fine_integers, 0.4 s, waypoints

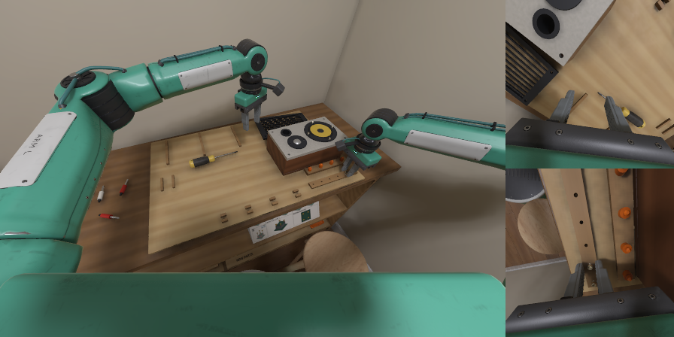R 528 -361 39, -1 0 -100, 94 34 -1, 20. L 650 2 167, 0 0 -100, -78 63 0, 52. Base. Head 0 50. Camera 132 -2 537, 63 0 -77, 0 -100 0
52801,-36075,3891,-18053,-25667,93,1974,64976,162,16741,13567,-28293,-30,5201,0,0,0,-24,8808

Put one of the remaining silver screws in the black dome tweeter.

52822,-36151,3922,-18080,-25711,22,0,64957,155,16753,13568,-28294,-27,5201,8,10,0,-16,8805
